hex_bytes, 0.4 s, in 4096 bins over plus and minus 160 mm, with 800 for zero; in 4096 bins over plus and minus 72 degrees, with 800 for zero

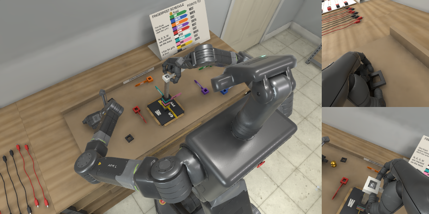R 39 724 612, -30 93 -20, -57 0 82, 17, tips 17 23 107, 17 66 109, 6 45 63, -10 43 56, -22 42 51. L -351 992 545, -20 90 39, 89 0 46, 26, tips 17 -18 106, 16 -75 107, 6 -43 74, -10 -40 66, -22 -39 59. Base. Camera 1004, 1 85 53, 100 -1 0

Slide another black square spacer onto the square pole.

6E6804AD8800800800FAA800800800800800800800800800800800800800800800800800800800800800B8D8008008008077F37FF800800800800800800800800800800800800
